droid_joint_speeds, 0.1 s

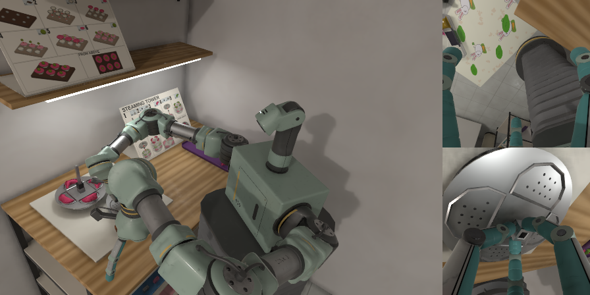R joints 90 56 -102 97 -131 128 -30, 405 -392 877, -39 -18 -90, -82 -38 43, 15, tips 0 -10 146, 17 7 148, -17 8 148. L joints 113 20 -88 97 -108 119 -52, 450 49 1105, 0 0 -100, 0 -100 0, 142, tips 0 82 147, 71 -41 147, -71 -41 147. Torso joints 335. Base. Camera 522 495 1721, -43 -72 -55, -89 43 13

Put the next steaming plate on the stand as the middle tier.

[0.25, 0.03, -0.06, 0.06, 0.02, 0.21, -0.11, 1.00, 0.000, 0.000, 0.000, 0.000, 0.000, 0.000, 0.000, 0.000, 0.000, 0.00, 0.00, 0.00, 0.00, 0.00, 0.00, 0.00, 0.00, 0.000, 0.000, 0.000, 0.000, 0.000, 0.000, 0.000, 0.000, 0.000, 0.000, 0.000, 0.000, 0.00]
